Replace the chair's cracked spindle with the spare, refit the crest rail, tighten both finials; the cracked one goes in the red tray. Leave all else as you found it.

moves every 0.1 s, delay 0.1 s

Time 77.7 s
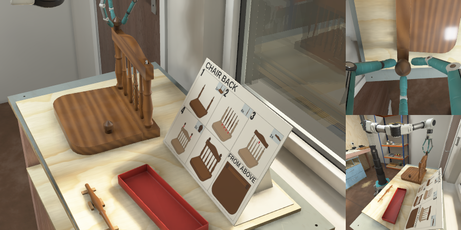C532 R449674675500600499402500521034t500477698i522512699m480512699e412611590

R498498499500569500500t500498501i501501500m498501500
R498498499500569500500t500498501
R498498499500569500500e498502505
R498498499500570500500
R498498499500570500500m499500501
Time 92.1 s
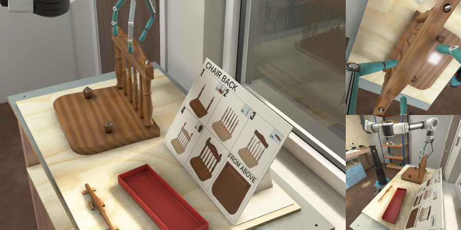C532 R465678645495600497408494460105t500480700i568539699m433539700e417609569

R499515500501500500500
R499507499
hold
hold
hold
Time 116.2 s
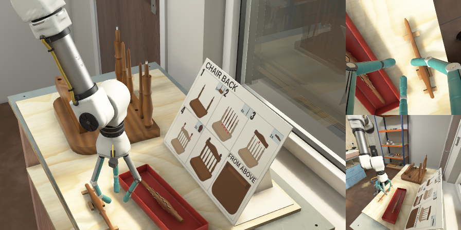C532 R457729519500600500406500534035t500476699i520512699m479512700e410577520

R481499482500446500500
R482501483500450500500
R487506488500463500500
R492511493499477500500
R495510497499489500500
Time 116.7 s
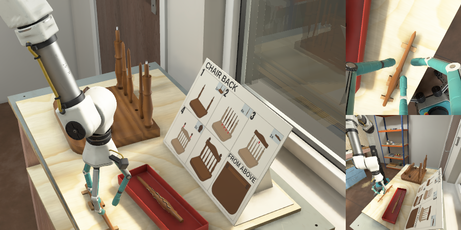C532 R451730512500600500407500464035t500476699i520512699m479512700e406577512

hold
R499501500
hold
R499499501500500500500
hold
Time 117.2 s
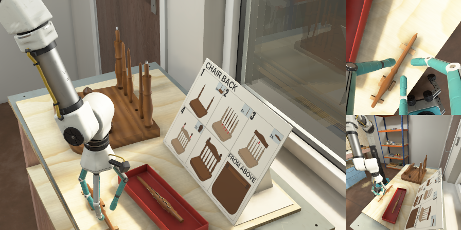C532 R450733511500600499411500455035t500476699i520512699m479512700e406579511

R499502502
R501510503
R502516503
R502519504
R502515502e504521502
R500509502
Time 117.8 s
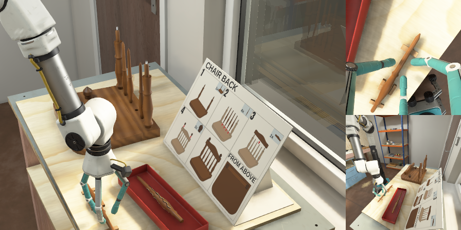C532 R451738511500600499411500455035t500476699i520512699m479512700e407583512

hold
hold
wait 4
R499499502
hold
hold
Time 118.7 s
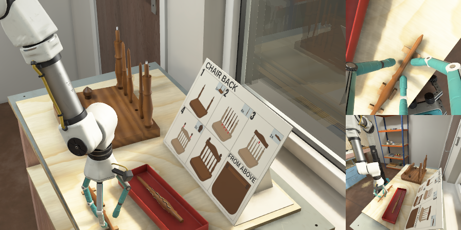C532 R451740512500600499411500455035t500476699i520512699m479512700e408586512

hold
R498497500501499500500
hold
hold
R498498500500500499500
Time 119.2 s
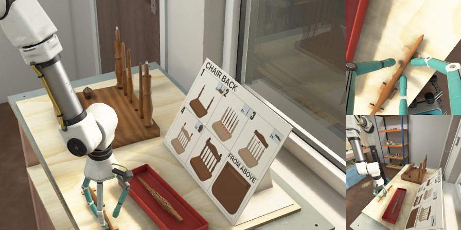C532 R451740512500600500411500454035t500476699i520512699m479512700e407586511

hold
R499498501
hold
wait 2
Rt500511501i495497501m506497500
Rt500509501i495497500
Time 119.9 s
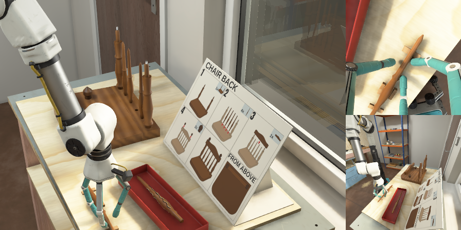C532 R451740512501600500411501455035t500476699i520512699m479512700e407586511

Rt500511500m504497500
Rt500509499
hold
Rt500506499
Rt500508499m501499499
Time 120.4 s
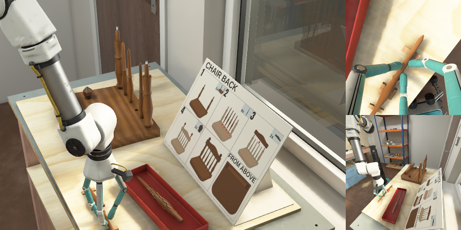C532 R451740512501600500411501455018t500491700i516509699m484510700e407586511

Rt500510498i499498500m501498499
Rt500510497i499497500m501496498
Ri499494500m501494499
Rt500508496i499492499m501491498
hold
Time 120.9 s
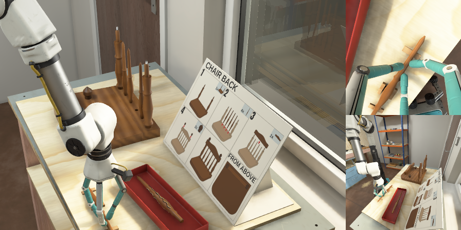C532 R451740512501600500411501455016t500495700i515511700m485511699e407586511

hold
hold
hold
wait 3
R500488501
R500478502
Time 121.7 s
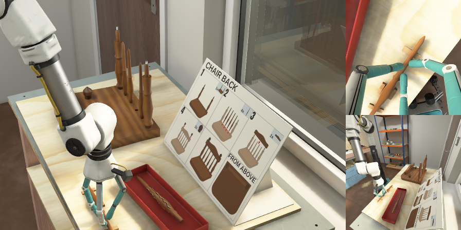C532 R451740512501600500411501455016t500494699i515510700m484510699e407586511

R499471505501498499500
R498470511503495497500t500492503i500504500m500505502
R498472524506489493500
R498477529506487491500t500494502
R498485523505490493500
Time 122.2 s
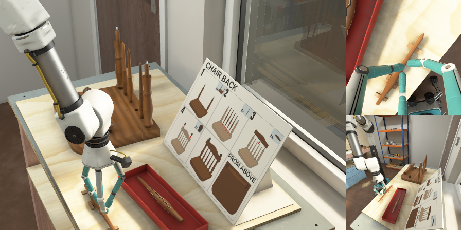C532 R451731515504600502413505450013t500494699i515508699m485508699e404578508

hold
hold
hold
Rt500493500i506504500m494504500
Rt500490500
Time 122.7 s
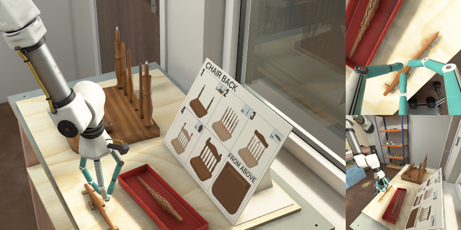C532 R452727521510599507419512443015t500494699i515508699m485508700e401575505

Rt500489500
Rt500489500
hold
hold
hold
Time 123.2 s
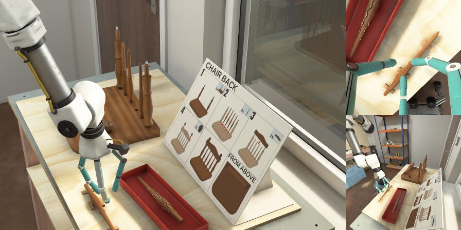C532 R452727521510599508419512443036t500476699i521512699m479512700e401575505

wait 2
R498489500
R497481499
R497482494498502502500
R496492489497505504500
R498509483495508507500
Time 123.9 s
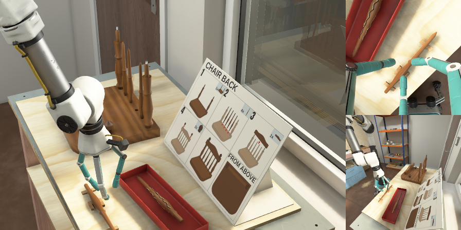C532 R451723520510599507418512443036t500476699i521512699m479512700e400571505

R500522479494510508500
R500527482494508507500
R500526489496505504500
R499517495
hold
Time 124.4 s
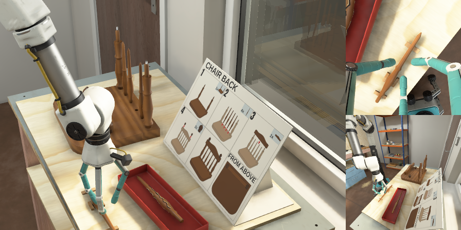C532 R451731513501600500412501452036t500476699i521512699m479512700e405578510

R498501500499501500500
R498499500
hold
hold
hold
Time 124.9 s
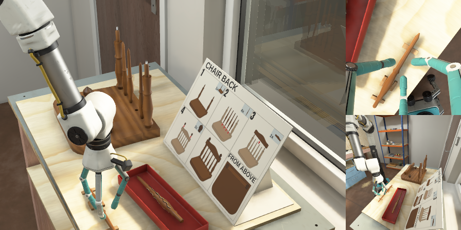C532 R451733512500600499412500453036t500476699i521512699m479512700e406580511

R499506501
R499513501500500499500
R500518501
R501517501
R500512502
hold
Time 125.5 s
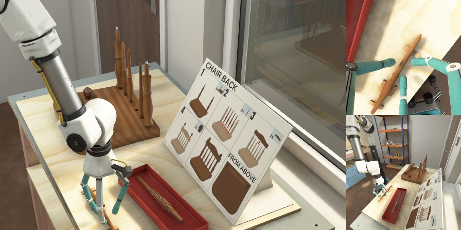C532 R451739512501600499412500453036t500476699i521512699m479512700e407584512

hold
R499499500500500500500
hold
hold
hold
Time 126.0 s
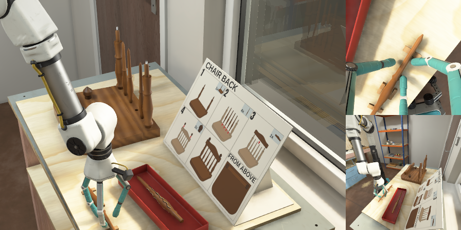C532 R451740512501600499412500453036t500476699i521512699m479512700e408586512

Rt500509501i494497500m506496499
hold
Rt500510500m504497500
Rt500510499i499499500
hold
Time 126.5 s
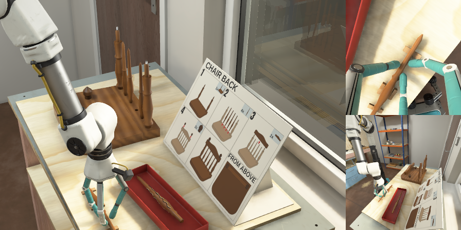C532 R451740512501600499412500453020t500487700i515509699m484509699e408586512

Rt500507499
Rt500509499m501498500
Rt500511498i500498500
Rt500512497i500496500m502495499
R498499501t500511496i500494500m502493498
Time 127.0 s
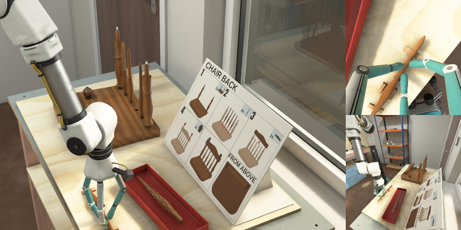C532 R451740512501600499412500453017t500494700i515511700m484511700e408586512

Rt500510495i500491500m502491498
hold
hold
hold
R499489501
